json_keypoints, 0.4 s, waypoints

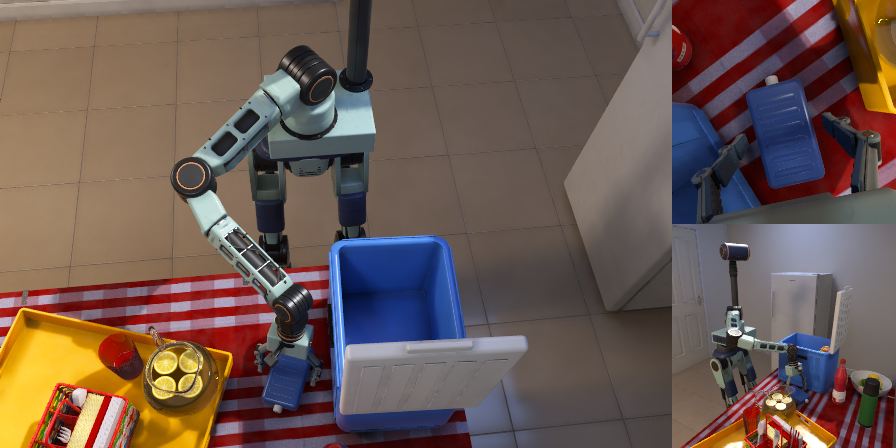R 603 -103 36, 23 -10 -97, -35 -94 1, 120. Camera 1095 -66 1602, -50 7 -86, 10 99 2
{"arm": {"points": [575.2, -91.4, 152.2, 627.8, -37.9, 35.3, 578.7, -169.0, 37.1]}}

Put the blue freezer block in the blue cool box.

{"arm": {"points": [575.7, -92.5, 142.5, 628.1, -38.1, 25.9, 578.3, -168.9, 26.5]}}
